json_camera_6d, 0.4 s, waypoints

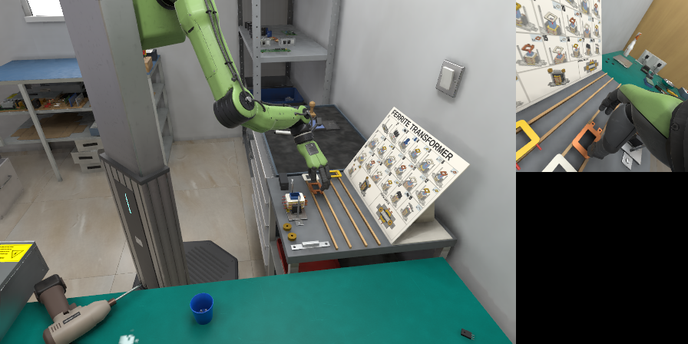R 204 28 1090, 12 82 56, 37 49 -79, 69, tips 14 4 125, 24 88 126, 6 88 126, -10 40 66. Base. Camera 1519, -1 -84 -54
{"arm": {"position": [0.204, 0.028, 1.090], "rotation": [0.922, -0.298, 0.247, 0.370, 0.488, -0.790], "gripper": 0.069, "thumb": [0.014, 0.004, 0.125], "index": [0.024, 0.088, 0.126], "middle": [0.006, 0.088, 0.126], "ring": [-0.010, 0.040, 0.066]}, "base": [0.000, 0.000, 0.000]}

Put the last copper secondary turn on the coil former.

{"arm": {"position": [0.204, 0.029, 1.106], "rotation": [0.985, -0.165, 0.046, 0.127, 0.523, -0.843], "gripper": 0.069, "thumb": [0.015, 0.004, 0.125], "index": [0.024, 0.088, 0.126], "middle": [0.006, 0.089, 0.126], "ring": [-0.010, 0.040, 0.065]}, "base": [0.000, 0.000, 0.000]}
